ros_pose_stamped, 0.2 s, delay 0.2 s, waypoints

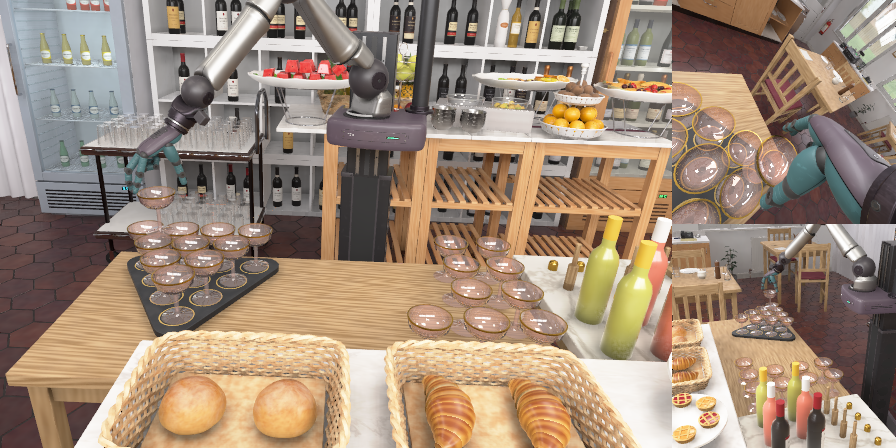R 489 -444 249, -2 -2 -100, 69 -73 0, 96, tips 15 -12 123, 24 105 125, 6 107 125, -10 40 66, -21 39 60. Base. Camera 1530 151 639, -91 -14 -39, -17 98 4
pose: {position: {x: 0.4886, y: -0.4443, z: 0.2493}, orientation: {x: 0.929, y: 0.369, z: -0.012, w: 0.005}}
gripper: {position: 0.0960}
thumb: {thumb_x: 0.0150, thumb_y: -0.0119, thumb_z: 0.1229}
index: {index_x: 0.0239, index_y: 0.1046, index_z: 0.1247}
middle: {middle_x: 0.0061, middle_y: 0.1068, middle_z: 0.1252}
ring: {ring_x: -0.0101, ring_y: 0.0396, ring_z: 0.0664}
little: {little_x: -0.0213, little_y: 0.0388, little_z: 0.0597}
base: {forward: 0.0000, left: 0.0000, turn_left: 0.000}

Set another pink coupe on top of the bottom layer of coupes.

pose: {position: {x: 0.5182, y: -0.3477, z: 0.2551}, orientation: {x: 0.903, y: 0.430, z: -0.011, w: 0.003}}
thumb: {thumb_x: 0.0154, thumb_y: -0.0114, thumb_z: 0.1237}
index: {index_x: 0.0240, index_y: 0.1064, index_z: 0.1246}
middle: {middle_x: 0.0060, middle_y: 0.1072, middle_z: 0.1258}
ring: {ring_x: -0.0101, ring_y: 0.0397, ring_z: 0.0664}
little: {little_x: -0.0218, little_y: 0.0397, little_z: 0.0588}
base: {forward: 0.0002, left: 0.0005, turn_left: 0.001}
